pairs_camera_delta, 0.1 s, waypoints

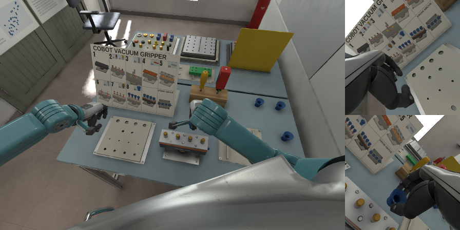R 81 25 587, 1 56 83, 10 -83 55, 31, tips 16 23 124, 24 69 125, 5 68 125. L -280 31 624, 0 56 83, -18 81 -55, 14, tips 17 -26 106, 17 -68 108, 6 -44 74. Base. Head -17 56. Camera 673, 0 -56 -83

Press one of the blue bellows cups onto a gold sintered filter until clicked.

R: position x=-27 y=+4 z=-3 rotation rx=-0.1 ry=-2.3 rz=-2.5 grip=-14 thumb thumb_x=+4 thumb_y=+40 thumb_z=-17 index index_x=-3 index_y=-21 index_z=-7 middle middle_x=+0 middle_y=-18 middle_z=-7 | L: position x=-1 y=+0 z=+0 rotation rx=+0.0 ry=-0.2 rz=-0.4 thumb thumb_x=+0 thumb_y=+0 thumb_z=+0 index index_x=+0 index_y=+0 index_z=-1 middle middle_x=+0 middle_y=+0 middle_z=+0 | base forward=+0 left=+0 turn_left=+0.0 | head pan=+0.1 tilt=-0.1
